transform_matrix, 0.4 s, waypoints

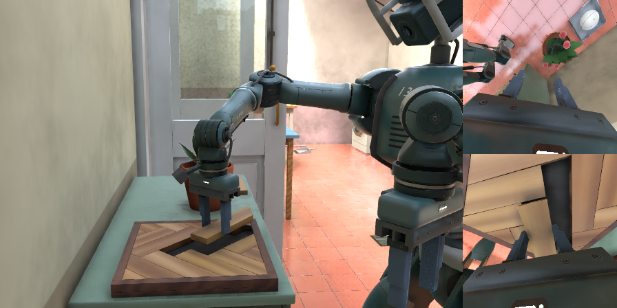R 500 -38 75, -4 -3 -100, 70 -71 0, 48. L 290 443 169, 0 0 -100, 84 55 0, 58. Base. Camera 554 912 433, -9 -98 -20, -100 9 0
right matrix: 0.710 0.703 -0.037 0.500 0.703 -0.711 -0.031 -0.038 -0.048 -0.004 -0.999 0.075; gripper: 0.048
left matrix: -0.548 0.836 0.003 0.290 0.836 0.548 -0.003 0.443 -0.005 0.001 -1.000 0.169; gripper: 0.058
base: 0.000 0.000 0.000

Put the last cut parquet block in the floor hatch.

right matrix: 0.713 0.700 -0.033 0.504 0.699 -0.714 -0.029 -0.033 -0.044 -0.002 -0.999 0.063; gripper: 0.038
left matrix: -0.549 0.836 0.003 0.290 0.836 0.549 -0.004 0.443 -0.005 0.001 -1.000 0.169
